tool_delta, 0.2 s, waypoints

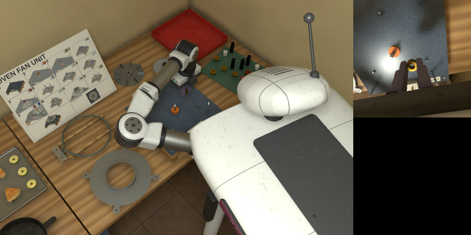R 38 1147 911, 0 100 1, 75 -1 66, 18. Base. Camera 1311, 0 83 56, 100 0 0

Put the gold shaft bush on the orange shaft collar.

R504459503500500499482 B500500500
